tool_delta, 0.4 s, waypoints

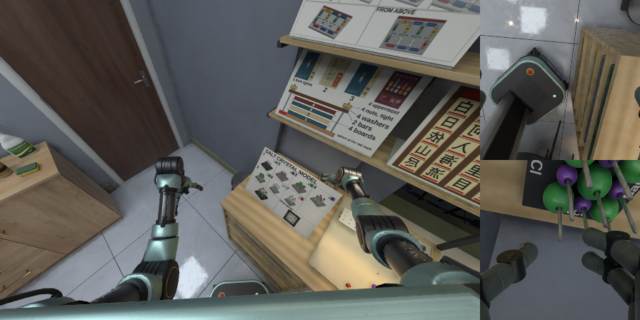R 516 768 511, 19 86 47, -92 0 38, 38, tips 0 -28 146, 12 27 147, -12 27 147. L -232 654 333, 0 100 0, 65 0 76, 126, tips 0 75 145, 12 -74 147, -12 -74 147. Base. Camera 1659, 0 76 65, 100 0 0

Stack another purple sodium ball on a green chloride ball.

R510477472502501503501t500499500i500500500m500500500 L500500500 B500500500
